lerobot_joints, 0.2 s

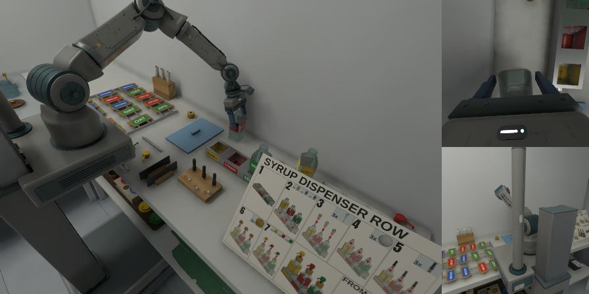R joints -13 63 -46 89 37 36 42, 623 -231 100, 5 -34 -94, -99 -16 0, 86. Torso joints 602. Base. Camera -74 -706 648, 59 49 -64, 67 -74 6
{"j1.pos": -13.2, "j2.pos": 62.6, "j3.pos": -46.0, "j4.pos": 88.7, "j5.pos": 36.6, "j6.pos": 36.5, "j7.pos": 41.7, "grip.pos": 78, "t1.pos": 602.3, "forward.pos": 0.0, "left.pos": 0.0, "turn_left.pos": 0.0}

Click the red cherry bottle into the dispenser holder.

{"j1.pos": -13.3, "j2.pos": 62.7, "j3.pos": -46.1, "j4.pos": 88.6, "j5.pos": 36.6, "j6.pos": 36.6, "j7.pos": 41.9, "grip.pos": 78, "t1.pos": 602.3, "forward.pos": -0.2, "left.pos": 0.0, "turn_left.pos": 0.0}
